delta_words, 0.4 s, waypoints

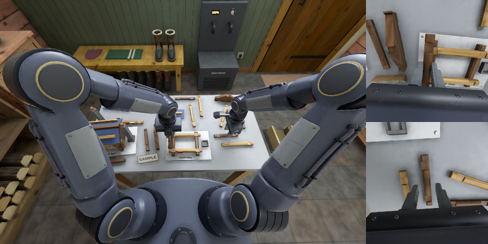R 232 646 367, 0 100 0, -5 0 100, 35. L -63 615 331, 0 100 0, 100 0 2, 16. Base. Camera 693, 0 83 55, 100 0 0

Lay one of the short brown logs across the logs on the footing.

R right 0 tipaway 0 L right 14 down 16 near 17 tipaway 0 close 16 B500500500
